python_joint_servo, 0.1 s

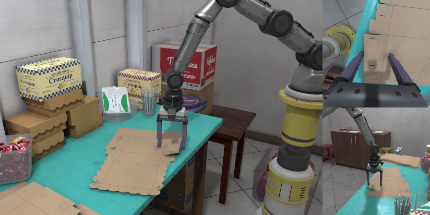R joints 7 57 -2 101 0 24 108, 468 -59 13, 1 0 -100, 91 -42 1, 72. Camera 732 790 510, -24 -90 -37, -97 25 1
arm.servo_j([0.124, 0.992, -0.034, 1.756, -0.003, 0.414, 1.882])
arm.gripper.move(0.072)

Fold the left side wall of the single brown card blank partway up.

arm.servo_j([0.136, 1.043, -0.062, 1.662, 0.039, 0.579, 1.834])
arm.gripper.move(0.069)
